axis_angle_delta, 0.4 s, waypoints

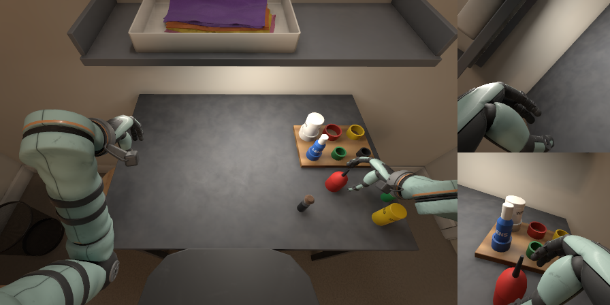R 380 -347 85, 13 42 -90, 96 -30 0, 65, tips 13 1 105, 18 78 105, 3 78 105. L 395 213 220, 7 0 -100, -100 1 -7, 29, tips 13 -19 104, 18 -60 105, 3 -60 105. Base. Head 0 52. Camera 125 -1 625, 53 0 -85, 0 -100 0

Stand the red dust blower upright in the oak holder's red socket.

right position: 0.5 1.6 -3.4; rotation: -0.65 -0.26 -0.71 0.1; gripper: 6.5; thumb: 0.0 0.0 0.0; index: 0.0 0.0 0.0; middle: 0.0 0.0 0.0
left position: 0.0 0.0 0.0; gripper: 2.9; thumb: 0.0 0.0 0.0; index: 0.0 0.0 0.0; middle: 0.0 0.0 0.0
base: 0.0 0.0 0.0
